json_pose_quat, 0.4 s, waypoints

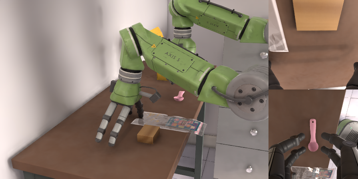R 654 -59 845, -1 2 -100, -91 -41 0, 35, tips 18 -26 146, 18 26 147, -18 26 147, -18 -26 146. L 643 265 787, 14 13 -98, -33 94 8, 126, tips 18 101 127, 18 -102 129, -18 -101 129, -18 100 130. Base. Camera 138 773 1175, 62 -70 -35, -76 -65 -3
{"right": {"position": [0.654, -0.059, 0.845], "rotation": [0.005, -0.840, 0.543, 0.009], "gripper": 0.035, "thumb": [0.018, -0.026, 0.146], "index": [0.018, 0.026, 0.147], "middle": [-0.018, 0.026, 0.147], "ring": [-0.018, -0.026, 0.146]}, "left": {"position": [0.643, 0.265, 0.787], "rotation": [0.079, -0.162, 0.982, 0.053], "gripper": 0.126, "thumb": [0.018, 0.101, 0.127], "index": [0.018, -0.102, 0.129], "middle": [-0.018, -0.101, 0.129], "ring": [-0.018, 0.100, 0.130]}, "base": [0.000, 0.000, 0.000]}

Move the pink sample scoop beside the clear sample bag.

{"right": {"position": [0.656, -0.060, 0.815], "rotation": [0.005, -0.837, 0.546, 0.010], "gripper": 0.036, "thumb": [0.018, -0.026, 0.147], "ring": [-0.018, -0.026, 0.147]}, "left": {"position": [0.643, 0.265, 0.786], "rotation": [0.079, -0.161, 0.982, 0.057], "thumb": [0.018, 0.102, 0.126], "middle": [-0.018, -0.102, 0.128], "ring": [-0.018, 0.102, 0.128]}}
